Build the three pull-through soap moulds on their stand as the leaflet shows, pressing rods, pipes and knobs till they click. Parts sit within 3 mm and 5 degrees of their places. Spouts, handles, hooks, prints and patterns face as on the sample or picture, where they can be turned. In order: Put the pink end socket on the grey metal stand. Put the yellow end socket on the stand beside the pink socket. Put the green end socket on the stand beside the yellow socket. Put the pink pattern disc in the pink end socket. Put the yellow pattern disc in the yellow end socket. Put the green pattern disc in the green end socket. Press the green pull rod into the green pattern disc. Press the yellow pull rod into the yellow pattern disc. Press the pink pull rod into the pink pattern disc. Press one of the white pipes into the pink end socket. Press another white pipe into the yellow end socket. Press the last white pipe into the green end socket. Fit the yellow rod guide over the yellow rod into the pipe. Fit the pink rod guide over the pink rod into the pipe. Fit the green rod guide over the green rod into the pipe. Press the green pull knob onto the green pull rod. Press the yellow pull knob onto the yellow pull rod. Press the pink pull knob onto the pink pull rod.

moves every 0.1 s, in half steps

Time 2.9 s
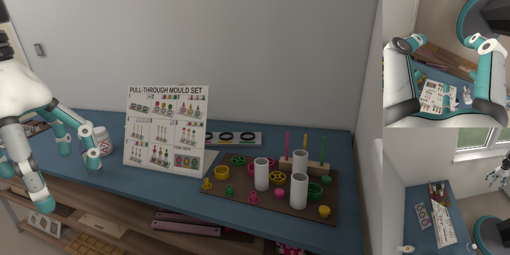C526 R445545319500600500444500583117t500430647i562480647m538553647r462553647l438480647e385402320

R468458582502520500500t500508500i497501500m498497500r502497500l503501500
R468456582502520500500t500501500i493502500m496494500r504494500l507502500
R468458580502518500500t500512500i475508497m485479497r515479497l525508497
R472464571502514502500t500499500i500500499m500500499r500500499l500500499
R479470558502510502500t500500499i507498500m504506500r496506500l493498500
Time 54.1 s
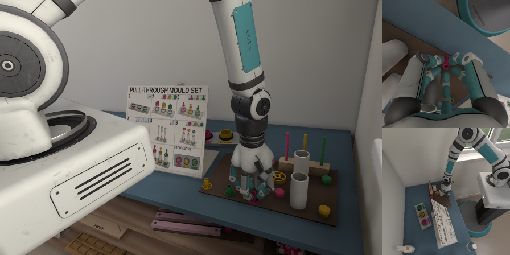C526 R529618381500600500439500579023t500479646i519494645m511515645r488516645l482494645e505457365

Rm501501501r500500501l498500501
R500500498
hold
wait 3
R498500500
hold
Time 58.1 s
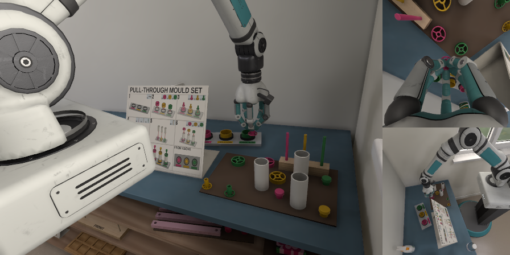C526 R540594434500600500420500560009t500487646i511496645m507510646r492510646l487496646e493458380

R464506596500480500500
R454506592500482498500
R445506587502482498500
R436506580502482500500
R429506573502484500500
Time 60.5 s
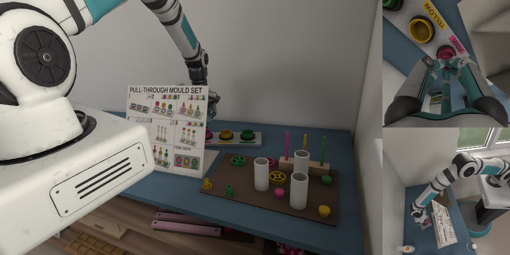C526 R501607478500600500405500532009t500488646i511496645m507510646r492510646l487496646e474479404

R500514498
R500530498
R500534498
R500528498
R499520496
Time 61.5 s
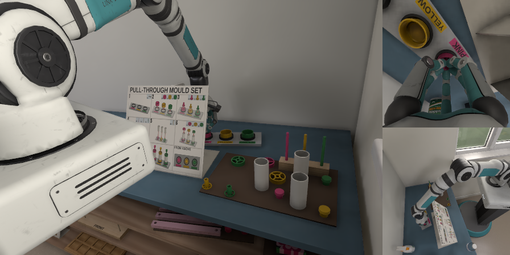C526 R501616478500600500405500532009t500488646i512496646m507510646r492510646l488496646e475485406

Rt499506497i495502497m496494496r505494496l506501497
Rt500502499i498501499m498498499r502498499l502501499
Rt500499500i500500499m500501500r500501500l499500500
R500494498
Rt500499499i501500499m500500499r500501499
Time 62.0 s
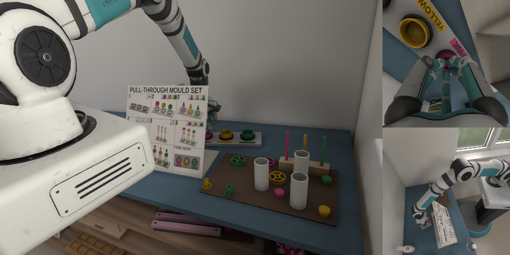C526 R501615478500600500405500532012t500486646i513496645m508512646r491512646l486496646e475485406

R500494498i501499500m501500500l499500500
R501492496t500497500i503499500m502502500r498503500l497499500
R501478496t500493500i506498500m504506500r496505500l494498500
R505462495t500494501i506498501r496505501
R524452485500504500500
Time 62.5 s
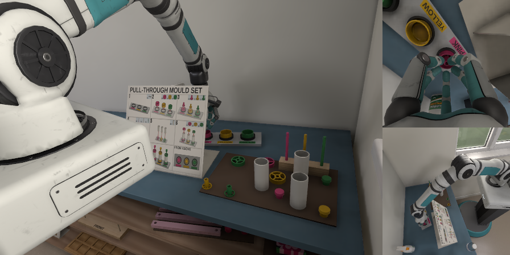C526 R502610478500600500405500533024t500480646i518494646m512516646r488516646l481494646e475482405

R547452470500508500500
R567466455500516500500t500499500
R579484443500522500500i501500500
R584494435500526500500
R582494433500528500500
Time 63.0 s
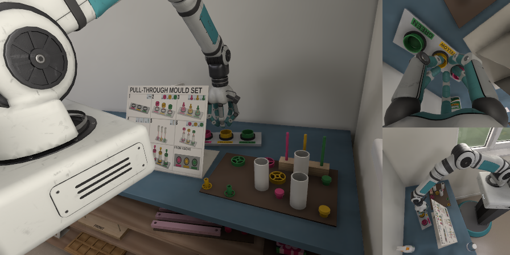C526 R522604464500600500413500550027t500478646i520493646m512517646r487517646l480494646e484474397

R575494426500530500500
R566494419500532500500
R553494411498534500500
R538494405498534500500
R514494401500536498500
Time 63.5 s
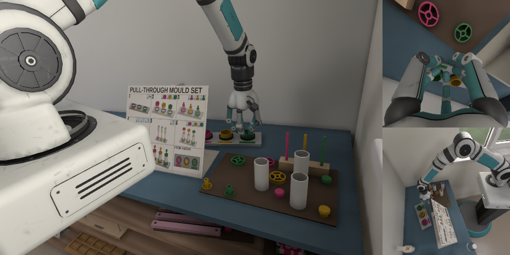C526 R536603441500600500433500574027t500478646i520493646m512517646r487517646l480494646e493467387

R492494400500536498500l499500500
R467494404498534500500
R447494409498534500500
R433494419500534500500
R424496428500532500500
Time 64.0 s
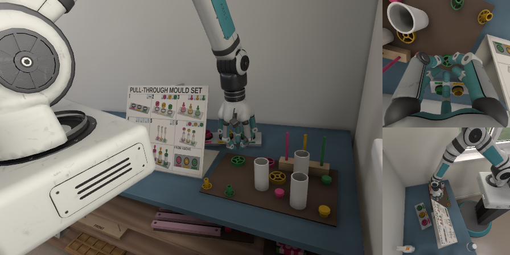C526 R524602417501600501461500592027t500478646i520493646m512517646r487517646l479494646e490453377

R418502436500528502500
R416508441500526502500
R418518450498522500500
R427524457498518500500
R446520470500512502500
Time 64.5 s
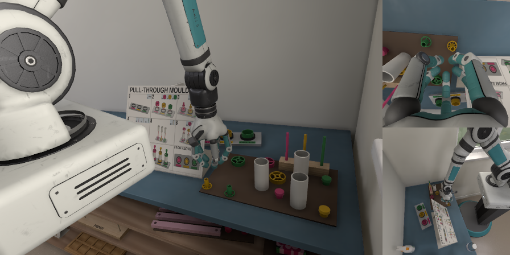C526 R503606403501600500481500598027t500478646i520493646m512517646r487517646l479494646e483447376

R465514479500506502500
R478508487500504500500
R487504492
R495500495
hold
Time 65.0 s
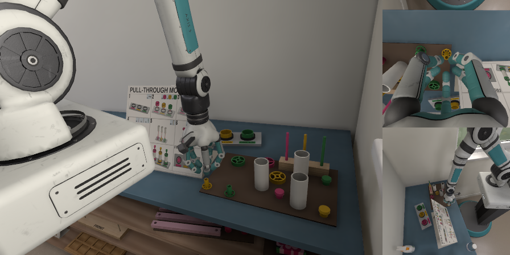C526 R498608401501600500484500599027t500478646i520493646m512517646r487517646l479494646e482447377

hold
R500520498
R500540498
R500544498
R500534498
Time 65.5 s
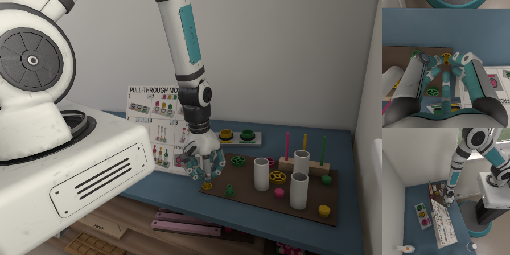C526 R498616401500600499484501599027t500478646i520493646m512517646r487517646l479494646e485453381

R498522498
R498512498
R500504498
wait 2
Rt500501500i499500500m500499500r501499500l501500500
Rt500505500i496502500m498496500r503496500l504501500
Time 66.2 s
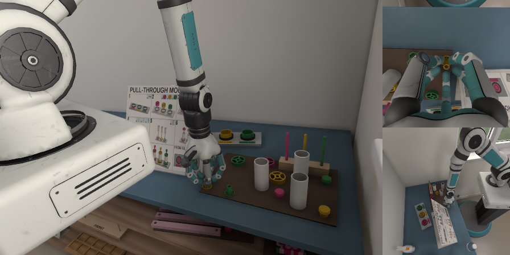C526 R498618401500600500484500599026t500479646i520493646m512517646r488517647l479494646e486456383

Rt500508500i493503500m496494500r505493500l508502500
Rt500506500i491503500m494492500r503496500l510503500
Rt500505500i496501500m497496500r503496500l505501500
Rt500504500i496501500m497496500r503496500l504501500
Rt500502498i496501497m498497497r503496497l504501497
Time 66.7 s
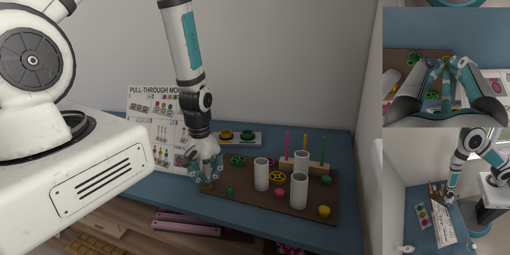C526 R498618401500600500484500599011t500487647i513496647m508511647r492511647l487496647e486456383

Rt500505496i492503494m495493494r505493494l509503494
Rt500506495i490503493m494492493r506492493l510504493
Rt500506497i491503495m495493495r505493495
Rl508503495
hold
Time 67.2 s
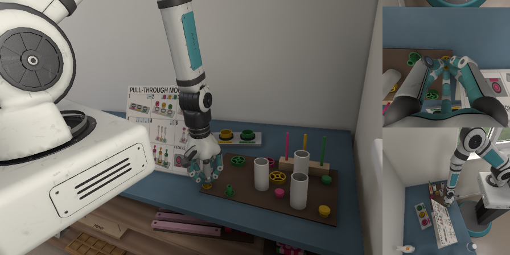C526 R498618401500600500484500599009t500487646i512496646m507510645r493510646l488496646e486456383

hold
R500480498
R506460501
R531448511500498502500
R560450521500496502500
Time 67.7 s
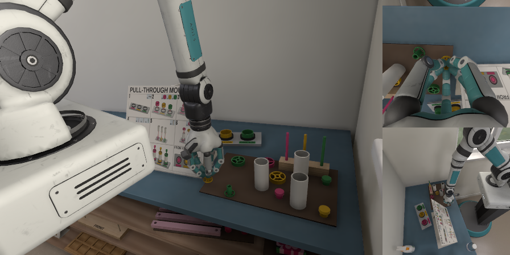C526 R501611402500600500483500599009t500487646i512496646m507510645r493510646l488496646e484451379

R584464534500492500500
R594478546500488500500
R593486558500486500500
R587484567502486498500
R576484578500486498500
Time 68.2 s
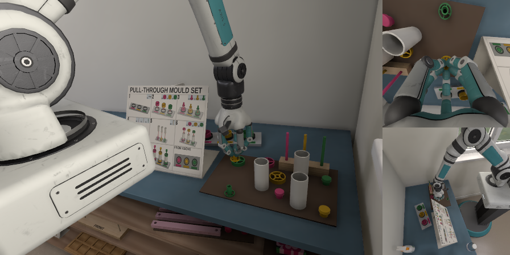C526 R525605416500600500473500596009t500487646i512496646m507510645r493510646l488496646e491454377

R562484588500486500500
R542486599500484500500
R523486604502484498500
R501484607502484498500
R482484607502486500500
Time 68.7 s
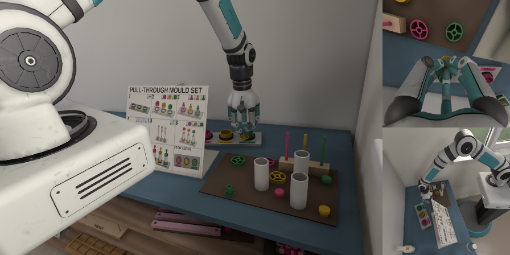C526 R535601444500600500459500591009t500487646i512496646m507510645r493510646l488496646e492465387

R469484605502486500500t500506496i492504495m496493496r504492495
R459486599500488500500
R455498590500490500500
R455514576502492500500
R469528548
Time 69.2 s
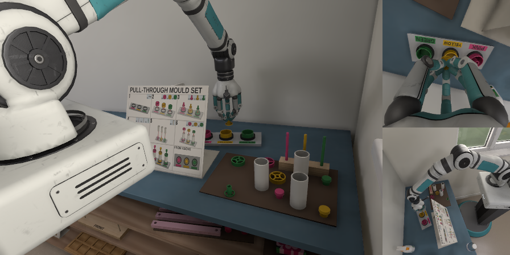C526 R524601470500600499449501586009t500488645i512496646m508510646r493510646l488496646e485477398

R485532520502498500500
R495526503
R500514500
R500504498
hold
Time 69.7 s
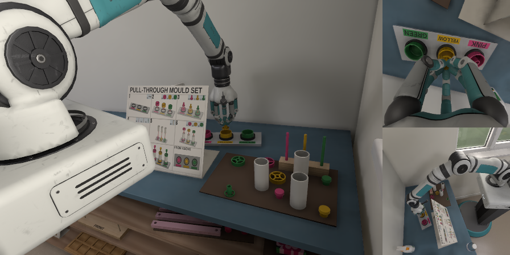C526 R522607473500600500449500586009t500488645i512496646m508510646r493510646l488496646e485483401

Rt500506497i491502495
hold
R500502498
R500514498
R500528498
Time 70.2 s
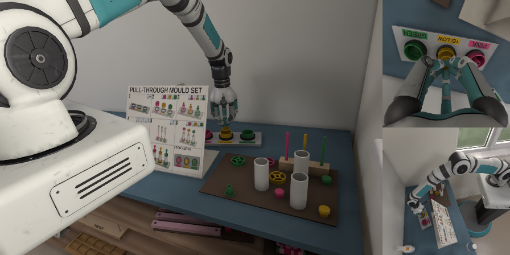C526 R522608473500600500449500586009t500487645i512496646m508510646r493510646l488496646e485484401

R500532498
R500528498
R499518496
R499510496
R500504498
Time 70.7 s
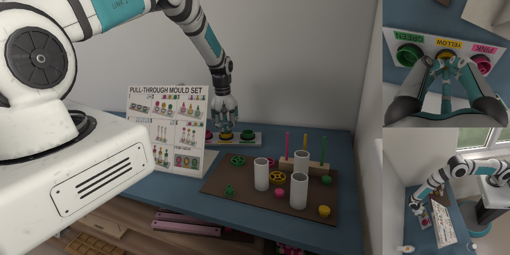C526 R522615473500600500449500586009t500487645i512496646m508510646r493510646l488496646e485488402

hold
R500498498
hold
Rt500504498i494503496m497494497r503494497l506503497
Rt500501499i498501499m499498499r501498499l502501499
Rt500499500i501500500m500501500r500501500l499500500
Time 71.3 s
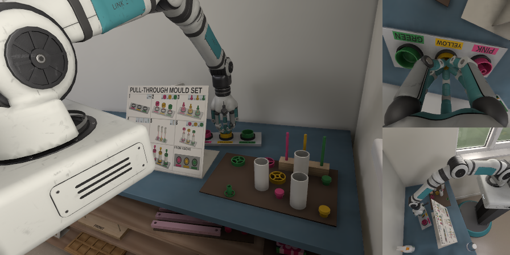C526 R522616473500600500449500586010t500487645i512496646m508510646r492510646l488496646e486489402

R500496498
R500494498t500499500m501501500r499501500
R500492498i501499500l499500500
R500492498t500497500i503499500m502502500r498502500l497499500
R501480496t500495500i506498500m503505500r497504500l494498500
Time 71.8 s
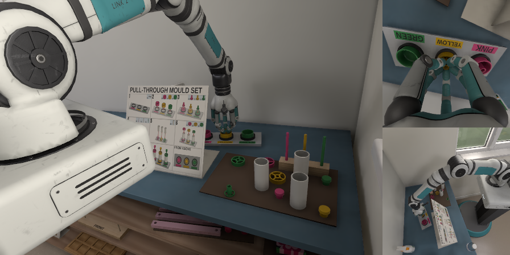C526 R522615473500600500449500586014t500485646i514495646m509512646r491512646l486495646e485488402

R501464492t500495500m503505500r497505500
R512452473t500496501i504499501
R526450449500502500500m502502501r498502501l498499501
R535466424500506500500
R538486408500506500500t500499500i501500500r499501500
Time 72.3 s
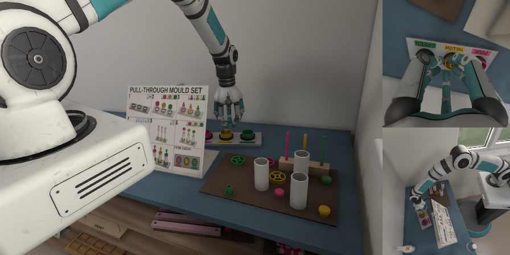C526 R527604463500600500450500587026t500479646i520493647m512517646r488517647l480493647e487475396

R535494400500508500500l499500500
R527494397500508500500
R517496395500508500500
R507496394498510500500
R497496394498510500500
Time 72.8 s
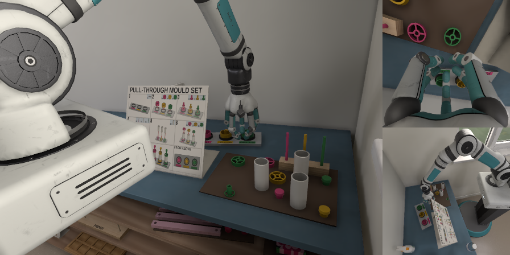C526 R533604436500600500457499590027t500478646i520493646m513517647r487517646l479493647e492462384

R489496395500510500500
R479496396500510500500
R470494399498510500500
R460496403498508500500
R453498408500508500500
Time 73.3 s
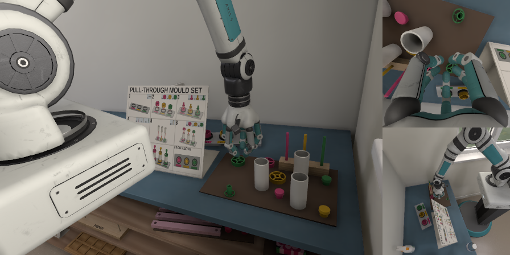C526 R526603408500600500465500594027t500478646i520493646m513517647r487517646l479493647e492451373

R450506416500508500500
R452514428498506500500
R463518448
R474518468
R484514482500502502500
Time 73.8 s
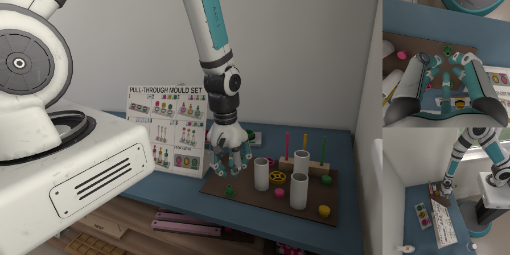C526 R515607392500600500470500595027t500478646i520493646m513517647r487518646l479493647e491448369

R492508489
R497502493500500500500
hold
hold
hold
R500498498
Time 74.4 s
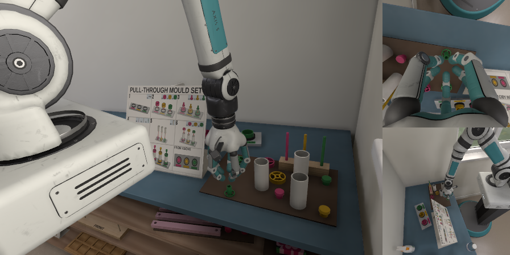C526 R514608390500600500470500595027t500478646i520493646m513517647r487518646l479493647e492448369

R500510498500502500500
R500530498500506500500
R500542498500506500500
R498538498500504500500
R498528498
